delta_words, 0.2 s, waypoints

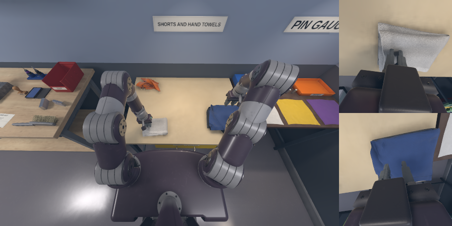R 414 632 470, 5 99 10, 100 -5 1, 34. L -158 777 377, 14 99 0, 99 -14 0, 12. Base. Head 0 58. Camera 1606, 0 85 53, 100 0 0

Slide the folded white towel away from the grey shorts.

R right 0 L left 9 down 1 near 1 open 1 B500500500
